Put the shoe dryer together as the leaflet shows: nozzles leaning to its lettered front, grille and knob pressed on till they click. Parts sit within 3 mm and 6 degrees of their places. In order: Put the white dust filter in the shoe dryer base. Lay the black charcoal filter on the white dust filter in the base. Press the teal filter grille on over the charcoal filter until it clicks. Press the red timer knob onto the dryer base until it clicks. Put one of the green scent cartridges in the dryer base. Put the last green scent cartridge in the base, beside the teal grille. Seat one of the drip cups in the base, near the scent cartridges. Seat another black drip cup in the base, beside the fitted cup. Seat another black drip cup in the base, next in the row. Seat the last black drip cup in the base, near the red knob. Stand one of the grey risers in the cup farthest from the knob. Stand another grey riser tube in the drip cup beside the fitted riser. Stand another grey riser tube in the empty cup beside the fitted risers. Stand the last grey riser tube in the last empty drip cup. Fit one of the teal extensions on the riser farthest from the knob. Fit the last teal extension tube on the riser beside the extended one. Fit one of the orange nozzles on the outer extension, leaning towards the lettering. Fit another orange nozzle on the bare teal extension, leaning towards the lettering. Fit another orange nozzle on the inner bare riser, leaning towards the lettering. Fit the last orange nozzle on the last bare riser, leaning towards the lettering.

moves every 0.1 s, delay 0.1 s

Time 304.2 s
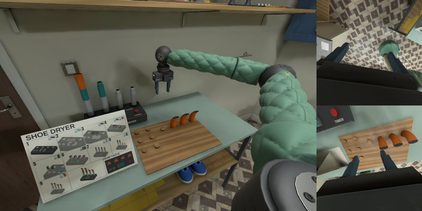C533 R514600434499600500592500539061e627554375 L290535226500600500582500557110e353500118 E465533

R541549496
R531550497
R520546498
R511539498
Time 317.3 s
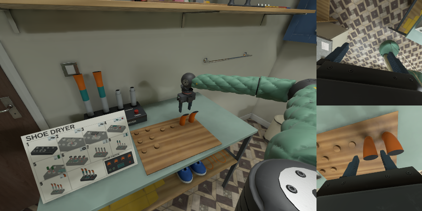C533 R547634440500600499592500539061e643561360 L290535226500600500582500557110e353500118 E465533

hold
hold
hold
R499498499
R498498498
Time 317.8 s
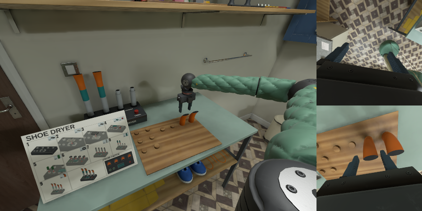C533 R547634440500600500592500539061e643561361 L290535226500600500582500557110e353500118 E465533

hold
hold
hold
R502507500
R503517501e496500505
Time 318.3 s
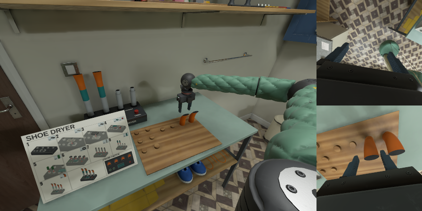C533 R547634440500600500592500539061e643561361 L290535226500600500582500557110e353500118 E465533

R503528500e494501506
R501533500
R501534499
R500530499
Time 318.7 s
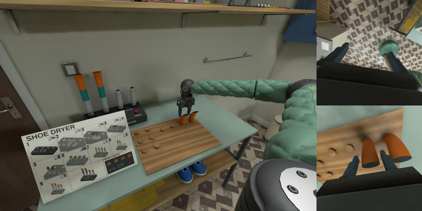C533 R547645441500600500592500539061e642561362 L290536226500600500582500557110e353500118 E465533

R500524499
R500518499
R501511499
R501507499
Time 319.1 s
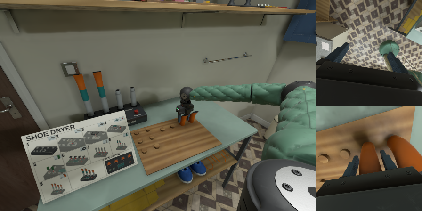C533 R547657440500600499592500539061e640564364 L290536226500600500582500557110e353500118 E465533

R500503499
R500500499
hold
R501499499501500500486
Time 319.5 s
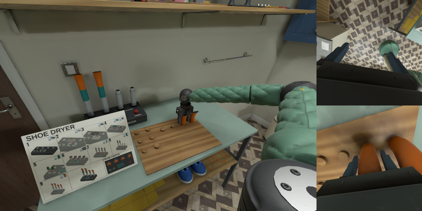C533 R547659440500600500592500539061e640564364 L290536226500600500582500557110e353500118 E465533

hold
hold
hold
hold
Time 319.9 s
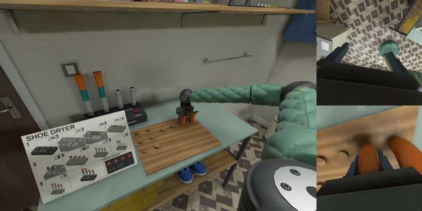C533 R547660440500600500592500539049e640564364 L290536226500600500582500557110e353500118 E465533

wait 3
R500495499
R500491499
R500488499
R500485500
R498477500
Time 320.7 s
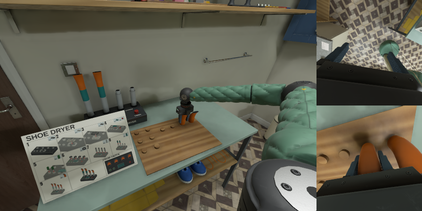C533 R547657440500600500592500539049e640564363 L290536226500600500582500557110e353500118 E465533

R494468501
R480459504
R464454508e478493521
R453456510
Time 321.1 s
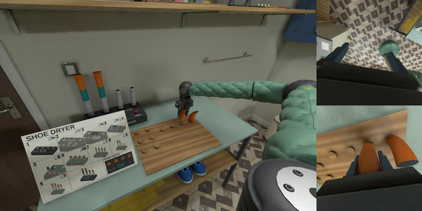C533 R541642442500600501592500539049e637561367 L290535226500600500582500557110e353500118 E465533

R448460512
R445464512
R444466512
R444468512500499500500
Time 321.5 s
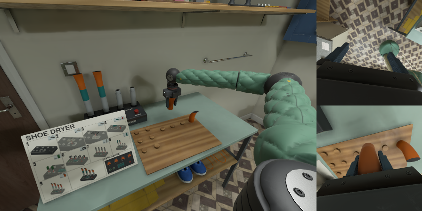C533 R519625448500600500592500539049e621558379 L290535226500600500582500557110e353500118 E465533

R442469513e447491529
R442471513e445491527
R440471513500499501500e442490525
R441473513
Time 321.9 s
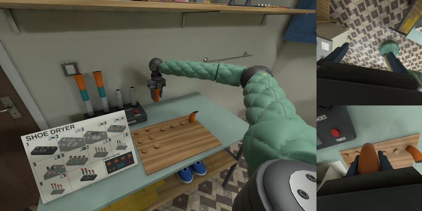C533 R493613454500600500592500540049e599554390 L290535226500600500582500557110e354500118 E465533

R441472513
R440473513
R442475514501499500500
R442477514
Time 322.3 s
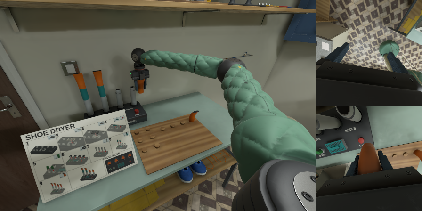C533 R470602459500600499591500541049e581550396 L290535226500600500582500557110e354499117 E465533

R443480513500499500490
R447484512500500500490e432493504
R451489511501500501490e437494501
R462499509
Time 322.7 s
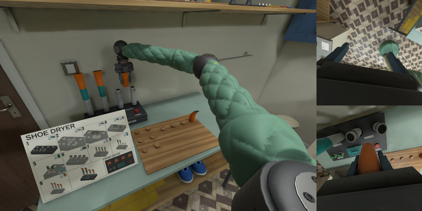C533 R446594466501600499591500542048e554547400 L291535226500600500582500557110e355500117 E465533

R475508507
R488511504
R497512501
R502507500500500500500
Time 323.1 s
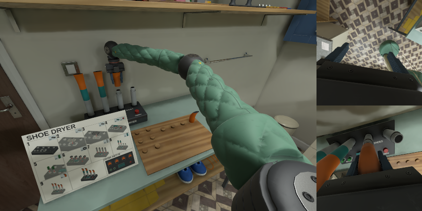C533 R433597469500600500591500542048e540547400 L291536226500600500582500557110e355500117 E465533

hold
hold
hold
hold
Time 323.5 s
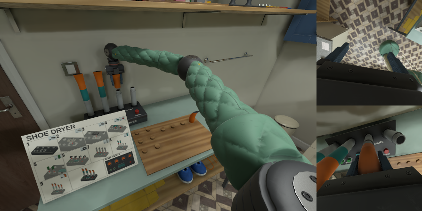C533 R432599469500600500591500542048e540548400 L291536226500600500582500557110e355500117 E465533

R502499500
hold
hold
hold
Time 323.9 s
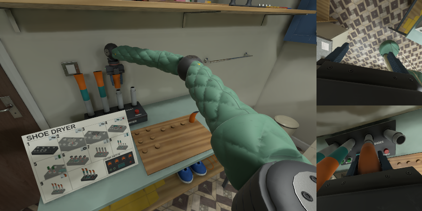C533 R433599469500600500591500542048e540548400 L291536226500600500582500557110e355500117 E465533

hold
hold
R502499499
R503499499
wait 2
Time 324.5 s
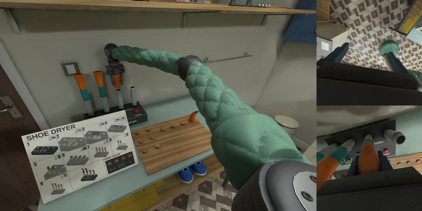C533 R433599469500600500591500542048e540548400 L291536226500600500582500557110e355500117 E465533

hold
R501504499
R500510499501501500500
R501511499
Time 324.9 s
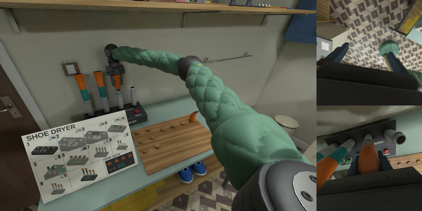C533 R432601469500600500591500542048e540549400 L291536226500600500582500557110e355500117 E465533

R502509500
R502509500
R502510499
R502509499
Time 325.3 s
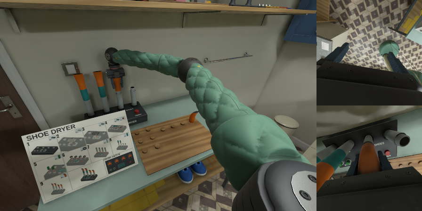C533 R433605469500600501591499541048e540551400 L291536226500600500582500557110e355500117 E465533

R501508500
R501508500
R502507499
R502503499
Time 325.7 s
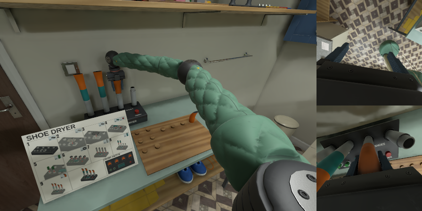C533 R432610469500600501591499541048e540553400 L291536226500600500582500557110e355500117 E465533

hold
hold
R502499500500500500513
hold
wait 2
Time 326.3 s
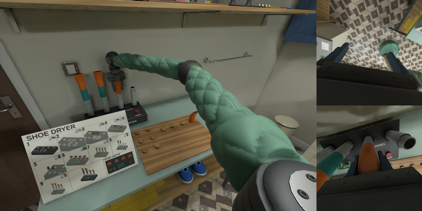C533 R433610469500600501591499541053e540553400 L291536226500600500582500557110e355500117 E465533

hold
hold
R501493499
R501483499
R501469499
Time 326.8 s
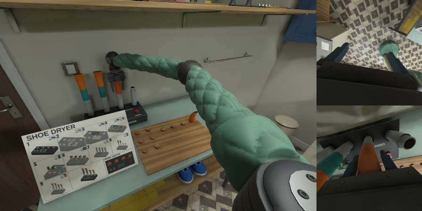C533 R433610469500600501591499541061e540553400 L291536226500600500582500557110e355500117 E465533

R502457500
R504452499
R506454499
R518465497500500500505
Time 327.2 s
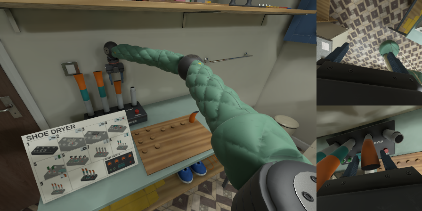C533 R433591468500600501591499541061e541544399 L291536226500600500582500557110e355500117 E465533

R536478495
R553491494e544498500
R563501492e552501499
R567508490
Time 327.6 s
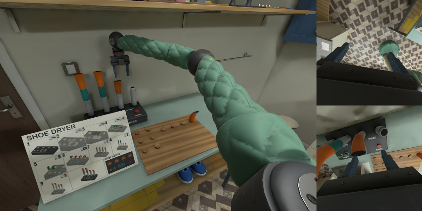C533 R446584467500600501591499541066e555542399 L291536226501600500582500557110e355500117 E465533

R567513489
R566518490499501500500
R563519490
R564520490
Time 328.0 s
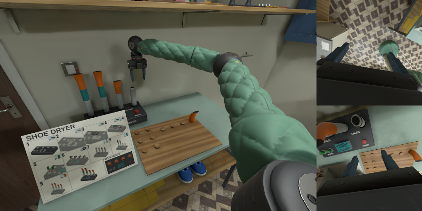C533 R473589462500600501591500541066e581545396 L291535226500600500582500557110e354500117 E465533

R564520491
R565521491
R565521490e547510479
R565521490499501500500e545507477
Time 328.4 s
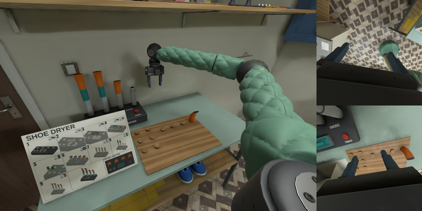C533 R504599458500600501591500540066e612552384 L290535226500600500582500557110e354500117 E465533

R564522491
R562523491
R562523490
R562525490
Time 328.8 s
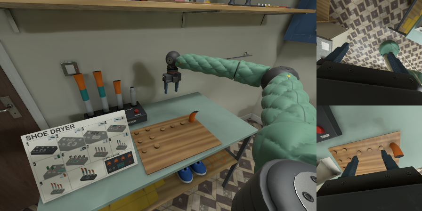C533 R531609453500600500592500540066e631555371 L290535226500600500582500557110e353500118 E465533

R561526491
R555527491
R550528492500501500500
R539527494
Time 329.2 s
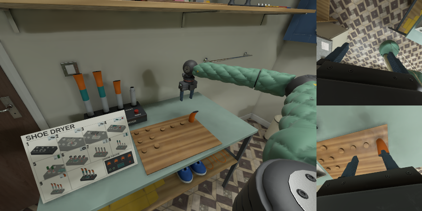C533 R555621450500600500592500540066e645558358 L290535226500600500582500557110e353500118 E465533

R527525495
R516522497
R507517498
R502510499
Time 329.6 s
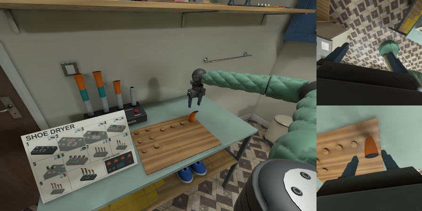C533 R565632448500600500592500539066e649559355 L290535227500600500582500557110e353500118 E465533

hold
hold
R501498498
hold
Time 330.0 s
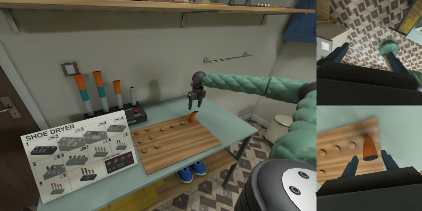C533 R566634448500600500592500539066e649559354 L290535226500600500582500557110e353500118 E465533

hold
hold
R498498499
hold
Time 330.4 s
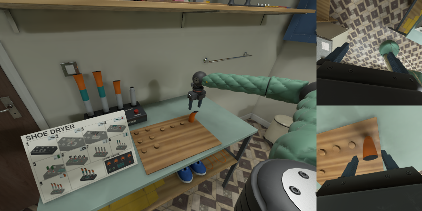C533 R566634448500600500592500539066e649559354 L290535226500600500582500557110e353500118 E465533

hold
hold
R501507500
R501517500
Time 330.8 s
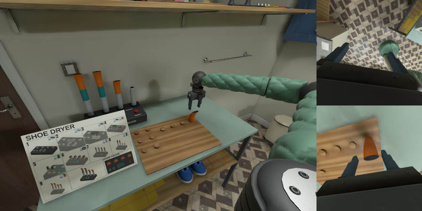C533 R565635448500600500592500539066e649560355 L290535226500600500582500557110e353500118 E465533

R501527500
R501533500
R500535499
R500530499500499500500e491502511
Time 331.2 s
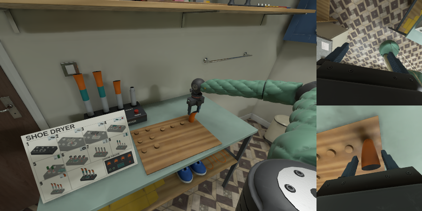C533 R566647448500600500592500539066e647561356 L290535226500600500582500557110e353500118 E465533

R500524499
R500516499
R501512498
R500507499
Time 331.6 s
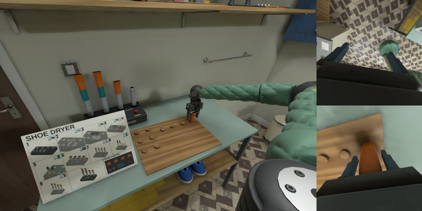C533 R566658448500600500592500540066e645562359 L290535226500600500582500557110e353500118 E465533

R500503499
hold
hold
R500498499500500500481
R500499499
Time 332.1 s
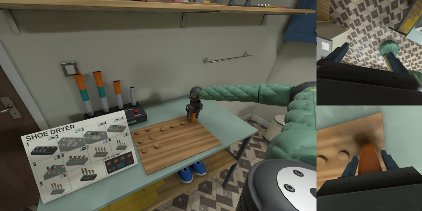C533 R565659448500600500592500540066e645562359 L290535226500600500582500557110e353500118 E465533

hold
hold
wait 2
R500495499
R500491499
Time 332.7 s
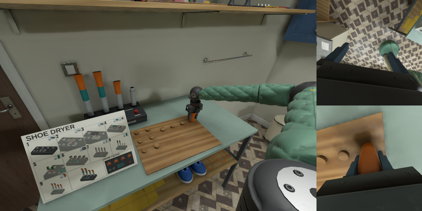C533 R565659448500600500592500540049e645562359 L290535226500600500582500557110e353500118 E465533

R501488499
R500487499
R498479500
R494470501
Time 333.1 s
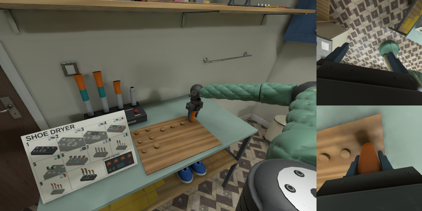C533 R565653448500600500592500540049e646562358 L290535226500600500582500557110e353500118 E465533

R480462505
R465460509
R454460512
R449462513e466494531
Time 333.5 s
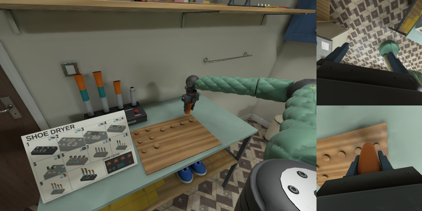C533 R552637452500600500592500540049e640561364 L290535227500600500582500557110e353500118 E465533

R446464514e461493533
R445465514e459493533
R445467514500499500500e455494532
R445467514e452492531
